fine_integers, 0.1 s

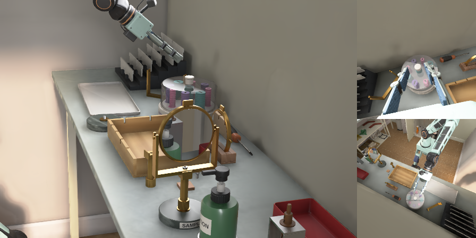R 672 217 218, 77 2 -64, 3 -100 1, 49. Base. Camera 190 -1550 678, 26 90 -35, 96 -26 3
67151,21724,21784,-28415,-463,-13246,4947,0,0,0

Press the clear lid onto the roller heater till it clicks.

63639,21717,23284,-28461,-429,-13231,4947,5,-1,-3
